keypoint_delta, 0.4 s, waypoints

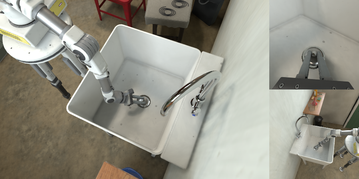R -33 1081 360, 73 68 10, 14 0 -99, 21. Camera 1657, -7 93 37, 100 8 0

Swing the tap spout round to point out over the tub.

R500502500498501514502501487
